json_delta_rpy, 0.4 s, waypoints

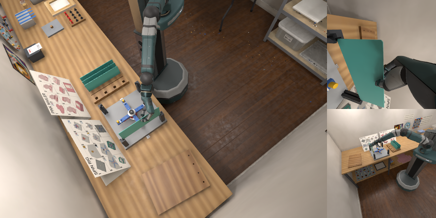R 430 -743 1036, -21 -71 -68, 94 -33 5, 0, tips 15 41 124, 24 54 125, 6 54 125. Base. Camera 847 -986 2100, -30 31 -90, 82 57 -8

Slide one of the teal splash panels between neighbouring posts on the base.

{"arm": {"position": {"x": -1.3, "y": -0.3, "z": -51.3}, "rotation": {"roll": -0.7, "pitch": -0.3, "yaw": 0.0}, "thumb": {"thumb_x": 2.3, "thumb_y": 19.0, "thumb_z": -8.1}, "index": {"index_x": -2.4, "index_y": -10.2, "index_z": -4.1}, "middle": {"middle_x": -0.8, "middle_y": -9.8, "middle_z": -4.9}}, "base": {"forward": 0.1, "left": 0.0, "turn_left": 0.0}}
